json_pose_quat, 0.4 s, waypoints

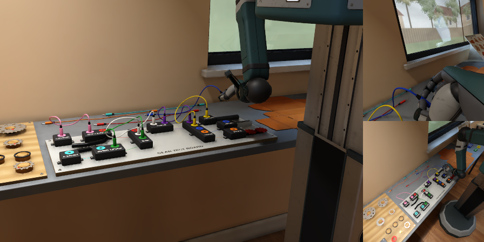R 70 -441 116, 47 -71 -52, -73 -65 22, 0, tips 18 37 105, 19 54 108, 6 45 62. Base. Camera 533 737 426, -25 -92 -31, -97 26 2
{"arm": {"position": [0.070, -0.441, 0.116], "rotation": [0.285, 0.816, -0.307, 0.398], "gripper": 0.000, "thumb": [0.018, 0.037, 0.105], "index": [0.019, 0.054, 0.108], "middle": [0.006, 0.045, 0.062]}, "base": [0.000, 0.000, 0.000]}

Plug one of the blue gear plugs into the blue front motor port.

{"arm": {"position": [0.072, -0.420, 0.092], "rotation": [0.283, 0.716, -0.363, 0.524], "thumb": [0.020, 0.054, 0.095], "index": [0.022, 0.037, 0.096]}}
